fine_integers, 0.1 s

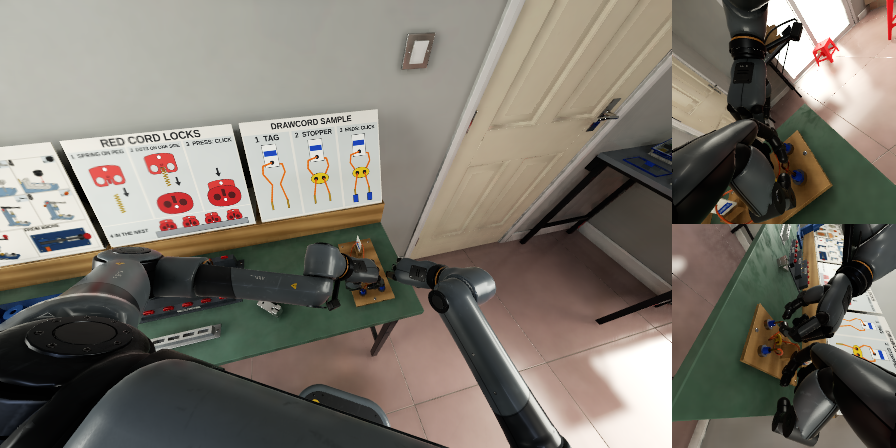R 498 -92 856, 57 -2 -82, 4 100 0, 5, tips 17 31 108, 25 62 109, 6 43 75, -13 40 67. L 431 17 843, 12 -1 -99, -47 88 -7, 5, tips 17 -31 107, 25 -61 109, 6 -44 75, -13 -40 67. Base. Head 15 49. Camera 126 20 1455, 64 17 -75, 26 -97 0
49751,-9177,85554,468,25322,-97,521,1733,3102,10767,2530,6196,10936,560,4349,7468,-1311,4031,6662,43141,1688,84321,-7411,29374,-626,486,1745,-3107,10717,2523,-6104,10892,560,-4381,7476,-1310,-4018,6662,0,0,0,2598,8497

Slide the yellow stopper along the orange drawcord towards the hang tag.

50011,-9420,85727,451,25490,-159,532,1730,3050,10765,2536,6200,10933,560,4351,7478,-1328,4030,6672,43150,1688,84509,-7409,29374,-630,489,1799,-3032,10707,2525,-6116,10954,560,-4387,7451,-1352,-4053,6591,-1,0,-2,2595,8497
